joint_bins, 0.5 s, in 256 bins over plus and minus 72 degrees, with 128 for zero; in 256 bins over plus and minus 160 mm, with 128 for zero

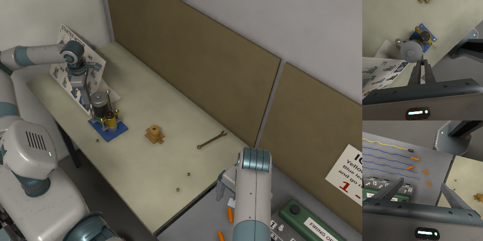R joints -7 122 26 114 -54 91 -146, 423 -428 317, 0 0 -100, 0 100 0, 128. L joints 110 72 -89 126 107 -102 -168, 436 388 192, 0 0 -100, -68 -73 0, 12. Torso joints 660. Base. Camera 11 -585 1202, 47 45 -76, 69 -72 1

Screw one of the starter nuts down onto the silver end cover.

128 128 128 128 128 128 128 255 132 128 123 128 129 130 208 53 128 128 128 128
